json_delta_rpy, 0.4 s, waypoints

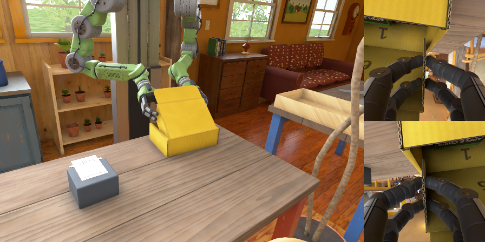R 397 -106 131, 88 -2 -48, 8 99 9, 0, tips 18 -7 146, 18 6 146, -18 8 146, -18 -6 146. L 396 117 130, 88 3 -48, -8 99 -9, 0, tips 18 6 146, 18 -7 146, -18 -7 147, -18 6 146. Base. Camera 1243 -519 538, -77 49 -41, 51 86 7

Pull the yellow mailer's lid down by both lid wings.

{"right": {"position": {"x": -5.0, "y": 0.6, "z": -14.4}, "rotation": {"roll": -0.5, "pitch": -6.5, "yaw": 0.7}, "thumb": {"thumb_x": 0.1, "thumb_y": 13.6, "thumb_z": -6.7}, "index": {"index_x": 0.0, "index_y": -19.3, "index_z": -10.0}, "middle": {"middle_x": 0.0, "middle_y": -19.9, "middle_z": -10.2}, "ring": {"ring_x": 0.0, "ring_y": 15.8, "ring_z": -8.4}}, "left": {"position": {"x": -3.8, "y": -0.7, "z": -14.1}, "rotation": {"roll": 0.5, "pitch": -6.3, "yaw": -0.8}, "thumb": {"thumb_x": 0.1, "thumb_y": -14.1, "thumb_z": -7.1}, "index": {"index_x": 0.0, "index_y": 17.5, "index_z": -9.4}, "middle": {"middle_x": 0.0, "middle_y": 21.5, "middle_z": -11.3}, "ring": {"ring_x": 0.0, "ring_y": -19.8, "ring_z": -11.0}}, "base": {"forward": -0.1, "left": 0.1, "turn_left": 0.0}}
